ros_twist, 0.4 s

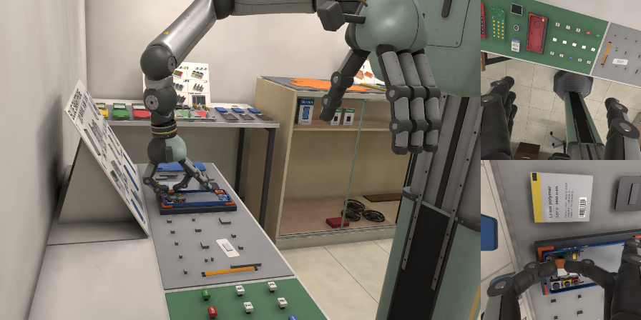R 480 -331 893, -15 -1 -99, -98 15 15, 8, tips 0 -14 129, 23 92 138, 0 12 130, -23 92 138. L 409 197 1191, 0 0 -100, 0 -100 0, 126, tips 0 76 145, 23 -74 147, 0 -74 147, -23 -74 147. Base. Camera 769 556 1282, -45 -84 -30, -89 44 9

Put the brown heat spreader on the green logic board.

right_twist: {linear: {x: -0.003, y: -0.001, z: -0.010}, angular: {x: 0.02, y: 0.02, z: 0.00}}
right_gripper: {position: 0.008}
right_thumb: {thumb_x: 0.000, thumb_y: -0.009, thumb_z: 0.004}
right_index: {index_x: 0.000, index_y: 0.000, index_z: 0.000}
right_middle: {middle_x: 0.000, middle_y: 0.014, middle_z: 0.006}
right_ring: {ring_x: 0.000, ring_y: 0.000, ring_z: 0.000}
left_twist: {linear: {x: 0.000, y: 0.000, z: 0.000}, angular: {x: 0.00, y: 0.00, z: 0.00}}
left_gripper: {position: 0.126}
left_thumb: {thumb_x: 0.000, thumb_y: 0.000, thumb_z: 0.000}
left_index: {index_x: 0.000, index_y: 0.000, index_z: 0.000}
left_middle: {middle_x: 0.000, middle_y: 0.000, middle_z: 0.000}
left_ring: {ring_x: 0.000, ring_y: 0.000, ring_z: 0.000}
cmd_vel: {linear: {x: 0.000, y: 0.000}, angular: {z: 0.000}}
